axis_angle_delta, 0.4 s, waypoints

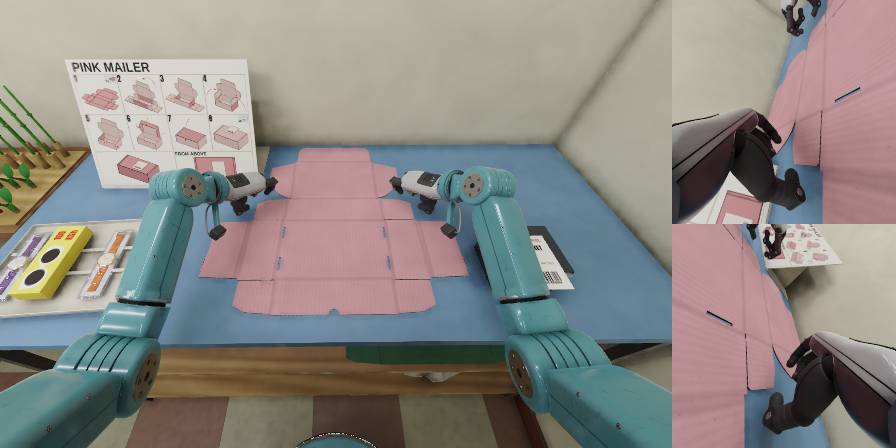R 668 -184 22, 39 -7 -92, 62 75 21, 29, tips 16 17 107, 16 77 108, 6 44 75. L 665 194 22, 39 7 -92, -63 75 -21, 29, tips 16 -17 107, 16 -77 108, 6 -44 74. Base. Head 0 50. Camera 185 0 503, 64 0 -76, 0 -100 0

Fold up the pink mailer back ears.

right position: 0.0 1.1 -2.0; rotation: -0.15 0.97 -0.19 0.1; gripper: 2.9; thumb: 0.0 0.0 0.0; index: 0.0 -0.1 0.0; middle: 0.0 0.1 0.0
left position: 0.0 -1.0 -1.8; rotation: 0.99 0.17 -0.01 0.5; gripper: 2.8; thumb: 0.0 0.0 0.0; index: 0.0 0.0 0.0; middle: 0.0 -0.1 0.0
base: 0.0 0.0 0.0
head: 0.1 0.0
